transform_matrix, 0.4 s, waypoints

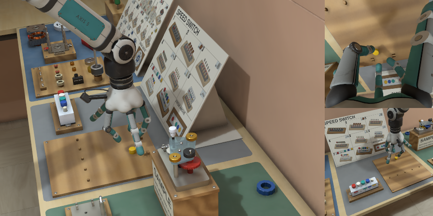R 631 162 866, 0 1 -100, 95 31 0, 43, tips 0 -30 147, 112 -36 130, 17 24 147, -17 24 147, -111 -36 131. Camera 334 -1027 1642, 28 82 -50, 93 -35 -6
matrix: -0.306 0.952 -0.003 0.631 0.952 0.306 0.008 0.162 0.009 0.000 -1.000 0.866; gripper: 0.043; thumb: 0.000 -0.030 0.147; index: 0.112 -0.036 0.130; middle: 0.017 0.024 0.147; ring: -0.017 0.024 0.147; little: -0.111 -0.036 0.131

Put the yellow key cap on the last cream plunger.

matrix: -0.322 0.947 0.004 0.637 0.947 0.322 0.003 0.150 0.002 0.005 -1.000 0.856; thumb: 0.000 -0.029 0.147; index: 0.113 -0.037 0.129; ring: -0.018 0.024 0.147; little: -0.114 -0.037 0.128
